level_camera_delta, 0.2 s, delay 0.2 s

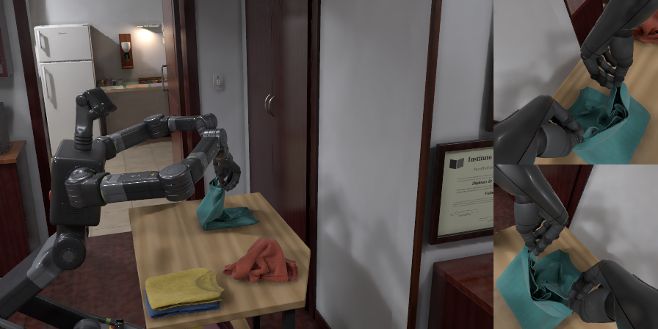R -109 662 1873, -30 95 3, 79 23 57, 0, tips 16 46 124, 21 58 125, 5 56 125, -12 52 122, -28 54 109. L -134 663 1993, -27 95 -14, -94 -24 24, 0, tips 13 -49 123, 22 -53 126, 3 -55 125, -13 -47 122, -27 -49 109. Base. Camera 834, -1 30 96, 100 3 0

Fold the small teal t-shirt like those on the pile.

R537522505500500504500t505535478i499481492m500488495r500500500l500500500 L536523508499500504500t507467480i497526487m501508496r500500500l500500500 B500500500
